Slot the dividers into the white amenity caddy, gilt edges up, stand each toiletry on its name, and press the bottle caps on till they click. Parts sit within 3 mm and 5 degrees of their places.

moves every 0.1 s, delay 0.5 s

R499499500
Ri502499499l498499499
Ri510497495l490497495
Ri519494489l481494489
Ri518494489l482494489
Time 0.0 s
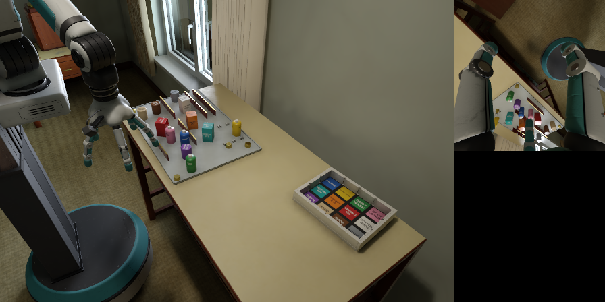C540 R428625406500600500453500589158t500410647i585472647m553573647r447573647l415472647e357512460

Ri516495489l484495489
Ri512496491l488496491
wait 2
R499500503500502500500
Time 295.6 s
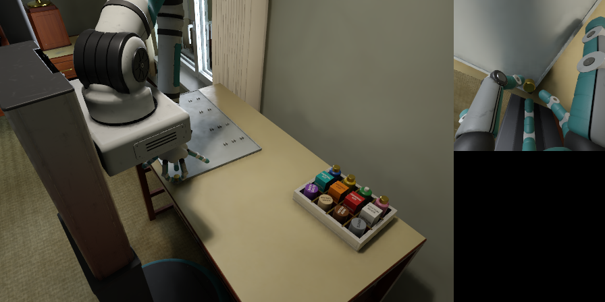C540 R453690447500600500513500401034t500475647i613463629m515520647r485521647l387463629e459529475

Rt500521486i494502505m488484489r511485489l506502505
Rt500522485i494502505m488483488r512484488l506502505
Ri494502505l507502505
Rt500521487i494502505l506502505
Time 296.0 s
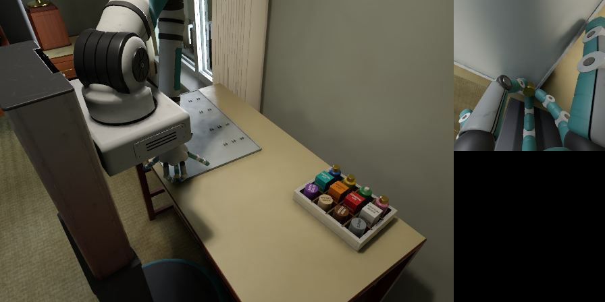C540 R453692447500600500513500401020t500481647i613463629m511514647r489514647l387463629e460532477

Ri494502504l506502504
Ri494502504l506502504
R500500499i494502504
R502494498i493502504l505502503
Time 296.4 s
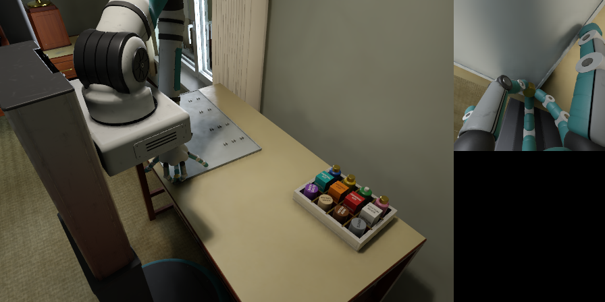C540 R453692447500600500513500401018t500484645i607465634m510514646r490514646l394465635e460533477

R508487497i493502504l505502503
R522485494500503500500i493502504
R536486492500505500500i495502503l504501502
R546488490500507500500
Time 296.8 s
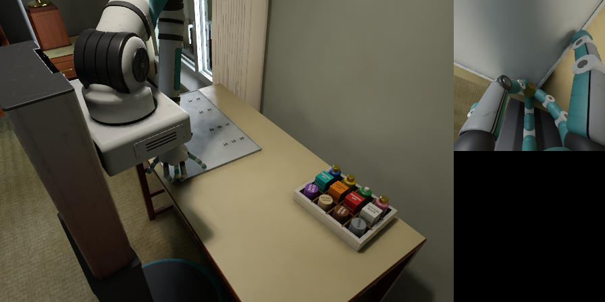C540 R453692447500600500513500401018t500484646i600467639m510514646r490514646l401468640e459533477

R551489489500508500500
R555489488500510500500l502501501
R560488487499512500500
R563488486499513499500
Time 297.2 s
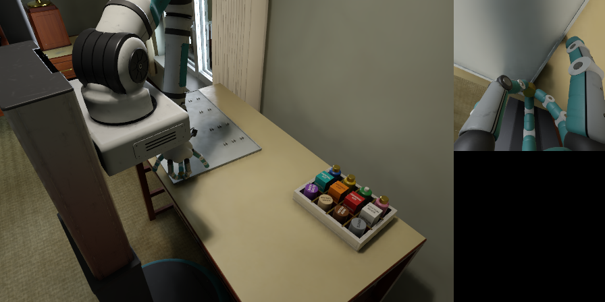C540 R459688446500600500510500400018t500484646i592470644m510514646r490514646l406470643e466528473

R565488487500514499500
R565488487500514499500
R565488487500515500500
R564489487499515500500
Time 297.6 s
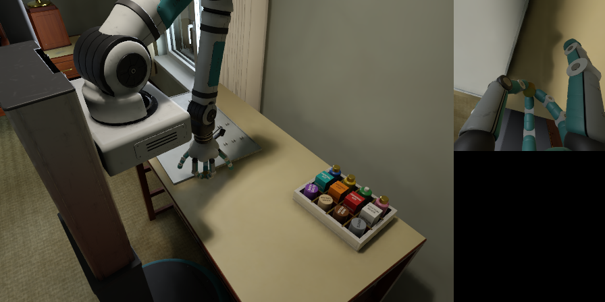C540 R483683442499600500496500400018t500484646i590471645m510514646r490514646l409470644e491521456

R565489487499515500500
R565488486498516500500
R566488486498516500500
R565488486499515500500
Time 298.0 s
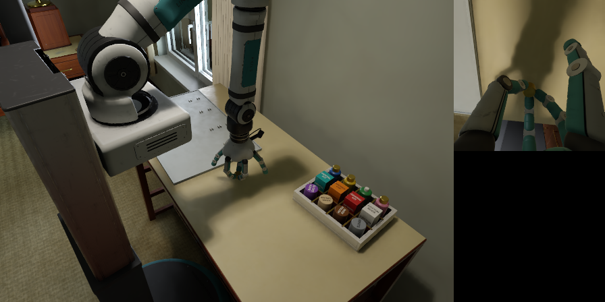C540 R511678436500600500476500403018t500484646i590471645m510514646r490514646l409471645e505514435

R565488486499514499500
R565488487499514499500
R565488487499514500500
R565489487499513500500
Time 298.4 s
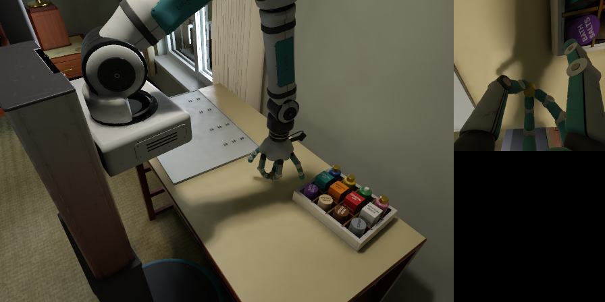C540 R540673431498600498454498411018t500484646i590471645m510514646r490514646l409471645e510513422

R565490486500512499500
R562492486500510499500
R559496488500509499500
R550501490500506499500
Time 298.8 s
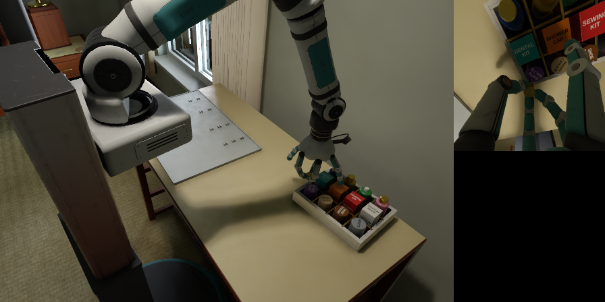C540 R568668425498600498436497424018t500484646i590471645m510514646r490514646l409471645e516518414

R535507493500503499500
R519510496
R507510499
R501506500
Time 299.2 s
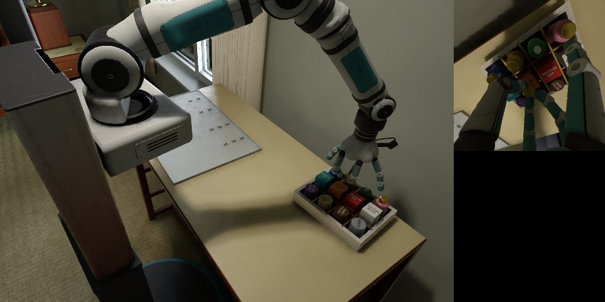C540 R596665420497600498423496436018t500484646i590471645m510514646r490514646l409471645e523531409

R499503500
hold
hold
hold
